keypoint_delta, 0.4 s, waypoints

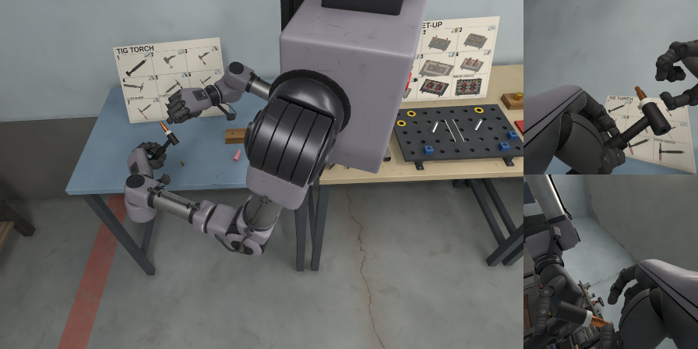R -323 672 761, -86 44 -25, -20 -74 -65, 15, tips 16 25 108, 23 67 109, 5 44 73, -11 40 65, -27 38 59. L -373 751 717, 25 51 82, 61 58 -54, 14, tips 16 -30 124, 22 -60 125, 5 -60 125, -12 -59 121, -30 -55 109. Base. Camera 1803, -6 78 63, 100 7 0

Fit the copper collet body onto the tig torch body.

R516492504501503503499497497t500500500i500501500m500500501r500500501l500500500 L501499499489491509506508493t505461481i498523490m500511495r499504499l500500500 B500500500
